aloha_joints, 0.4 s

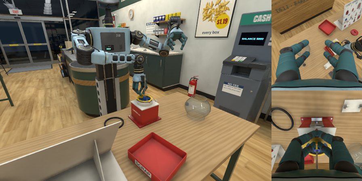R joints 73 12 -93 91 67 -83 -8, 436 29 169, 12 -1 -99, 1 100 -1, 0, tips 19 -5 130, 19 6 130, -19 8 131, -19 -9 131. L joints 37 56 -4 119 -102 88 -89, 513 261 461, 60 -42 -68, -57 -82 0, 40, tips 19 28 131, 19 -28 131, -19 -28 131, -19 28 131. Torso joints 772. Base. Camera 1100 -418 519, -78 49 -38, 53 85 -1
[0.644, 0.978, -0.065, 2.071, -1.777, 1.530, -1.547, 0.36, 0.019, 0.028, 0.131, 0.019, -0.028, 0.131, -0.019, -0.028, 0.131, -0.019, 0.028, 0.131, 1.278, 0.203, -1.625, 1.588, 1.161, -1.455, -0.136, 0.00, 0.019, -0.005, 0.130, 0.019, 0.006, 0.130, -0.019, 0.008, 0.131, -0.019, -0.009, 0.131, 0.772, 0.000, 0.000, 0.000]

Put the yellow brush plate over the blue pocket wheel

[0.644, 0.978, -0.065, 2.071, -1.777, 1.530, -1.547, 0.35, 0.019, 0.028, 0.131, 0.019, -0.028, 0.131, -0.019, -0.028, 0.131, -0.019, 0.028, 0.131, 1.266, 0.202, -1.634, 1.579, 1.148, -1.441, -0.138, 0.00, 0.019, 0.008, 0.123, 0.019, -0.015, 0.118, -0.019, -0.015, 0.118, -0.019, 0.014, 0.118, 0.772, 0.000, 0.000, 0.000]
